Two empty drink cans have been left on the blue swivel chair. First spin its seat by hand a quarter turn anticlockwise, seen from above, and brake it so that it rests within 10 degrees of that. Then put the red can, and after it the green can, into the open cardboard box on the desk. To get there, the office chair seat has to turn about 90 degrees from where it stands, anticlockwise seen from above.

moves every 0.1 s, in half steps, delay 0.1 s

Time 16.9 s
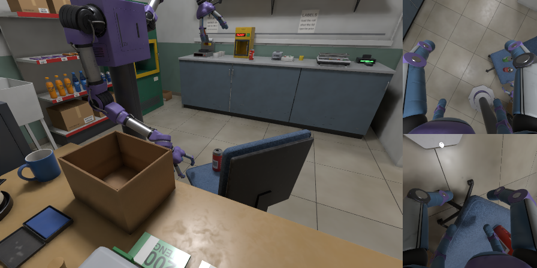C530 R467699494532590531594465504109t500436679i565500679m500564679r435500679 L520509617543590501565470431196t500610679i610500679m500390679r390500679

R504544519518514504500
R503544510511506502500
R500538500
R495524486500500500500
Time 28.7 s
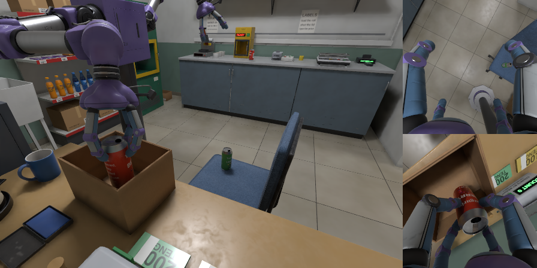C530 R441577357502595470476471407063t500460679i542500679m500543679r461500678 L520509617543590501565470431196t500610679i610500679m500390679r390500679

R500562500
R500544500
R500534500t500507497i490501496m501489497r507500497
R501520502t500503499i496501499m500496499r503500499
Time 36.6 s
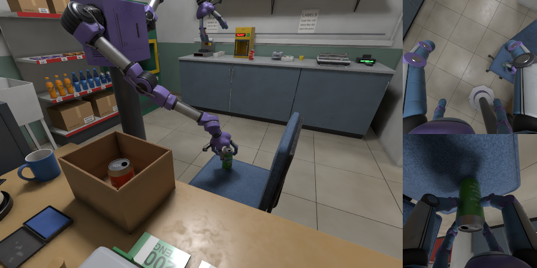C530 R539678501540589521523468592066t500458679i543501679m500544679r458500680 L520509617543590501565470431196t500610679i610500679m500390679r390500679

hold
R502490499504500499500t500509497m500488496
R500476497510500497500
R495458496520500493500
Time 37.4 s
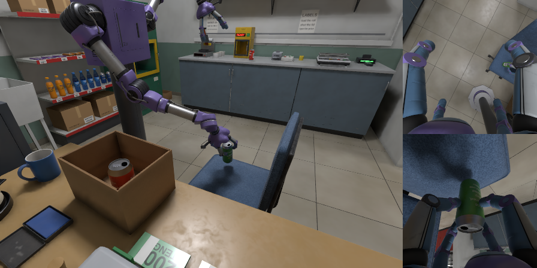C530 R537664500546581536521451585063t500459679i542500679m500542678r458499678 L520509617543590501565470431196t500610679i610500679m500390679r390500679

R489464495512498496500
R498482497
R499494498
hold
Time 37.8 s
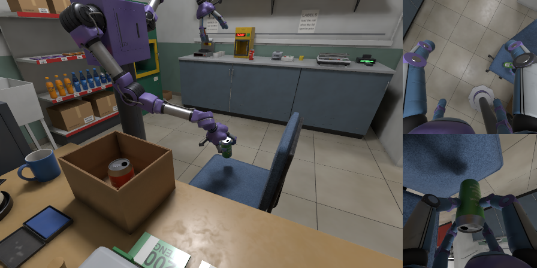C530 R535657499547578542519445581063t500459679i542500679m500542678r458499678 L520509617543590501565470431196t500610679i610500679m500390679r390500679

hold
hold
R498480494503502500500
R491458484503504500500i488498496m501489497r510502497
R478440462502512503500
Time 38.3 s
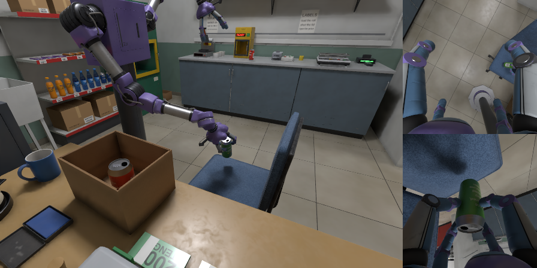C530 R535656499547577542520444581063t500459679i542500679m500542678r458499678 L520509617543590501565470431196t500610679i610500679m500390679r390500679

R465432444499520506500
R457428432496526508500
R455426429494528512500
R455426429495530511500
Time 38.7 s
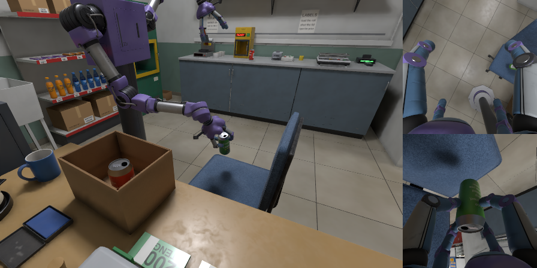C530 R528642488550579535532446578063t500459679i542500679m501542679r458500678 L520509617543590501565470431196t500610679i610500679m500390679r390500679

R456426428495530511500
R453426428497530510500
R455424426497530510500i487499495m499489496r509500497
R452426426498530511500
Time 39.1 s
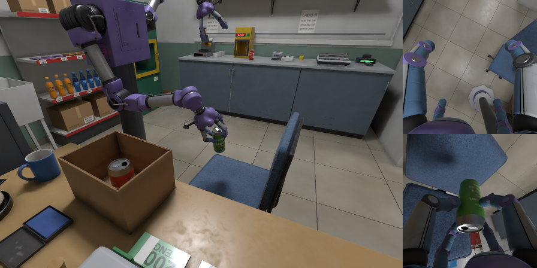C530 R519626473551584521552451570063t500459679i542500679m501542679r458500678 L520509617543590501565470431196t500610679i610500679m500390679r390500679

R455424426497532510500
R455424429499534508500
R453424430500534507500
R450424430500536507500
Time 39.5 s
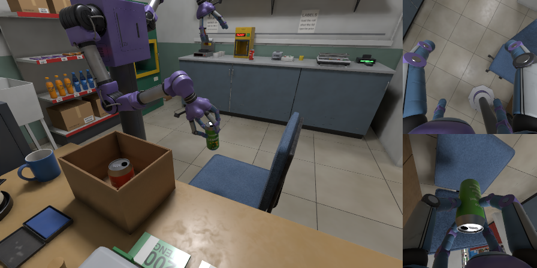C530 R509610458549587508570456556063t500459679i542500679m500542678r458500678 L520509617543590501565470431196t500610679i610500679m500390679r390500679

R450424430500538507500
R450426433502538506500
R451426434502538503500
R452428436502538503500
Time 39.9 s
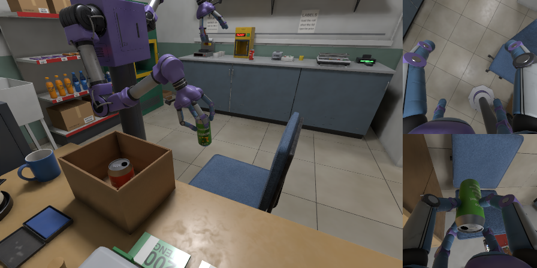C530 R498595443546589496584458535063t500459679i542500679m500542678r458500678 L520509617543590501565470431196t500610679i610500679m500390679r390500679

R452428439504538502500
R452430439504540502500
R452430439504540502500
R452430439504540502500
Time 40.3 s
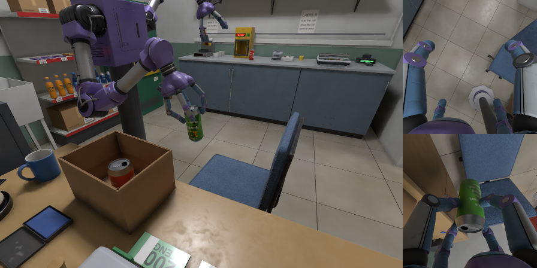C530 R488580430543589485590459510063t500459679i542500679m500542678r458500678 L520509617543590501565470431196t500610679i610500679m500390679r390500679

R452430439504538502500
R452430439504538502500
R452430439504540502500
R452434439504540502500
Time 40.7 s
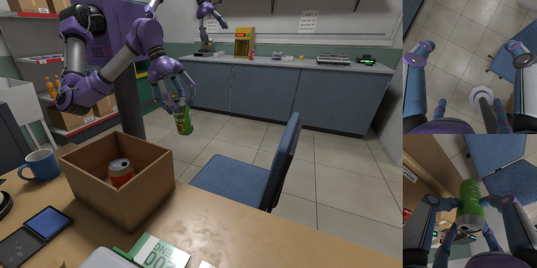C530 R477565417537590476590459483063t500459679i542500679m500542678r458500678 L520509617543590501565470431196t500610679i610500679m500390679r390500679

R454440442504540502500
R455452446504540502500
R457464450504540502500
R456474452504538502500
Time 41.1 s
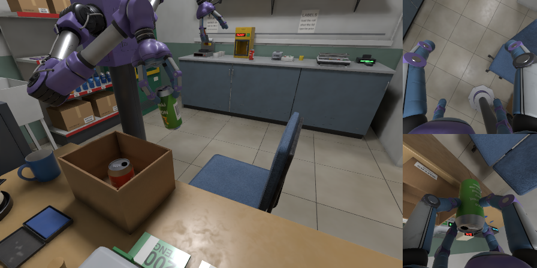C530 R467553405528591469581461457063t500459679i542500679m500542678r458500678 L520509617543590501565470431196t500610679i610500679m500390679r390500679

R459482456504538502500
R461488459502538503500
R462492461502538503500t500509496m499490497r509500497
R462496461501538502500
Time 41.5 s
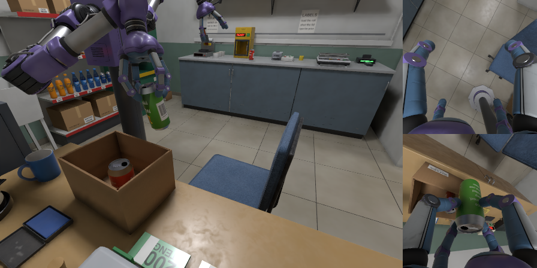C530 R458549396517592465566463435063t500459679i542500679m500542678r458500678 L520509617543590501565470431196t500610679i610500679m500390679r390500679

R461498462501540502500
R462498463504540502500
R463500462504538502500
R462500461502536503500
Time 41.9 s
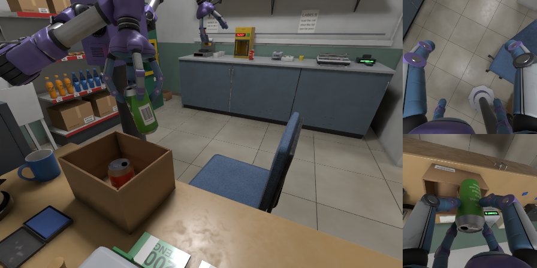C530 R450548388506593464545465418063t500459679i542500679m500542678r458499678 L520509617543590501565470431196t500610679i610500679m500390679r390500679

R466500466501534502500
R473500472501528502500
R480500482501520502500
R489500491
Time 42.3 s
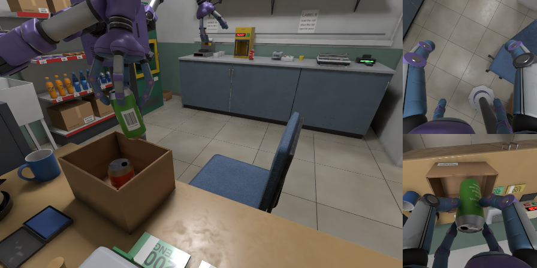C530 R443548381496593465524467409063t500459679i542500679m500542678r458499678 L520509617543590501565470431196t500610679i610500679m500390679r390500679

R495500496500504500500
hold
hold
R495516496501500502500
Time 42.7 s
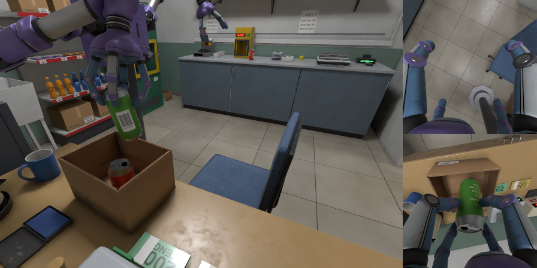C530 R441548380494594465519467408063t500459679i542500679m500542678r458499678 L520509617543590501565470431196t500610679i610500679m500390679r390500679

R487534492502502506500i487498496m501490498r509501497
R478554483503506510500
R474570481504508512500
R469578478503508510500
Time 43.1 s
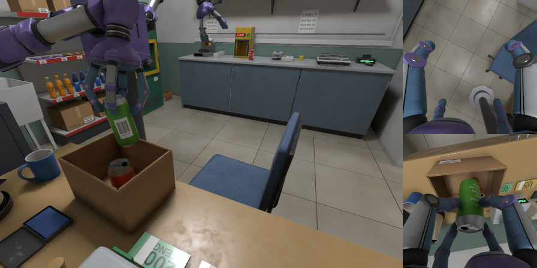C530 R439555378490594467519469407063t500459678i542500679m500543679r458500678 L520509617543590501565470431196t500610679i610500679m500390679r390500679

R469578478503508508500
R471574479503508508500
R474570481502508506500
R476564483502508503500
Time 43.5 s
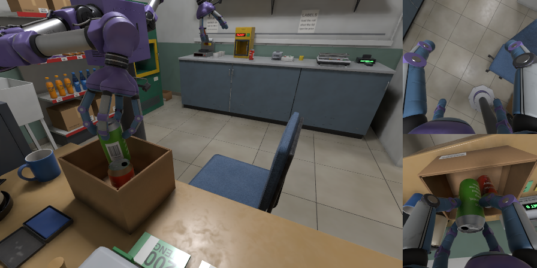C530 R432571373481593470515472405063t500459678i542500679m500543679r458500678 L520509617543590501565470431196t500610679i610500679m500390679r390500679

R476558483501506502500
R480552485501504502500i487498495m499489497r509500497
R484548487500504500500
R489542491500504500500
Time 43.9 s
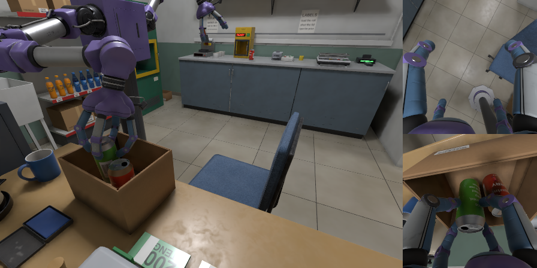C530 R426584370477593471511473404063t500459678i542500679m500543679r458500678 L520509617543590501565470431196t500610679i610500679m500390679r390500679

R494536495
R499532498
R500526500t500507498i490498496m500492497r507500498
R501514502t500502499i497499499m500497499r502500499
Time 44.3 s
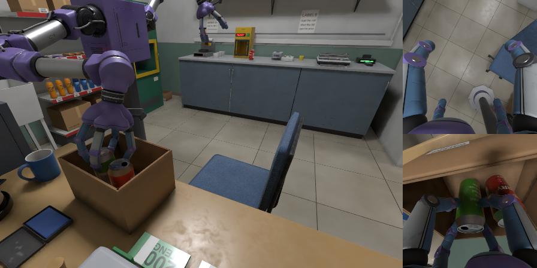C530 R425592368476593472510474404063t500459678i542500679m500542679r458500678 L520509617543590501565470431196t500610679i610500679m500390679r390500679

R501506502t500499500i501500500m500501500r499500500
Rt500497500i504500500m500504500r497500500
Rt500495500i505500500m500506500r495500500
R500500500t500493500i507500500m500507500r493500500
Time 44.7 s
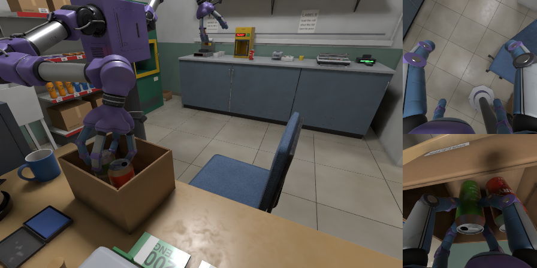C530 R425594368476593472510473404066t500458679i543500679m500544679r456500678 L520509617543590501565470431196t500610679i610500679m500390679r390500679

Ri505500500m500504500r496500500
hold
hold
hold
R500482500
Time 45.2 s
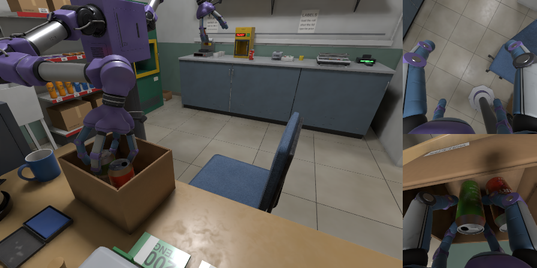C530 R425594368476593472510473404079t500451679i550500679m500550679r451500678 L520509617543590501565470431196t500610679i610500679m500390679r390500679

R503460500i499500500
R513436508500496500500
R526422519500494497500
R535410524499492496500
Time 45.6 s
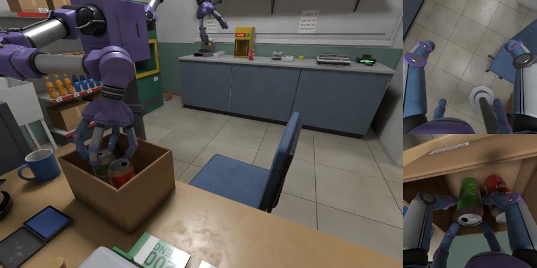C530 R426586369477593472511473404079t500451679i549500679m500550679r451500678 L520509617543590501565470431196t500610679i610500679m500390679r390500679

R537402528498490494500
R539400527497490492500
R539400527496490491500t500494500i507500500m500506499r493500500
R539404527495488489500t500482500i518500500m500518499r482500500
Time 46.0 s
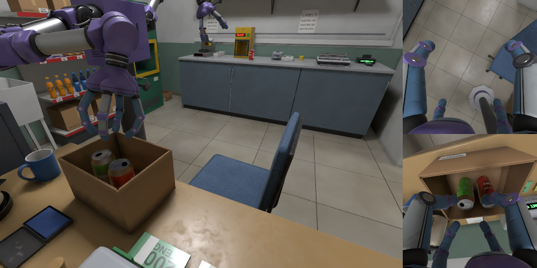C530 R434566375483594469516471406079t500451679i549500679m500549679r451500678 L520509617543590501565470431196t500610679i610500679m500390679r390500679

R537414528495486486500i517500500m500517500
R535442529496482488500
R531472527499476491500r495500500
R525490521500476493500
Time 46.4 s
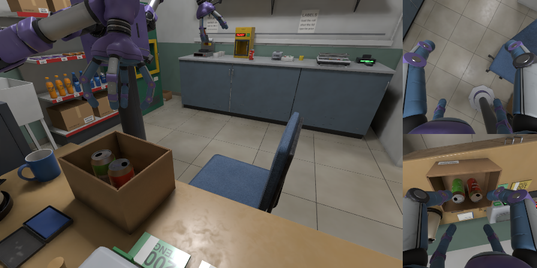C530 R442549380495593465523467409112t500434679i565500679m500566679r435500678 L520509617543590501565470431196t500610679i610500679m500390679r390500679

R518496514499482496500
R511498509
hold
hold
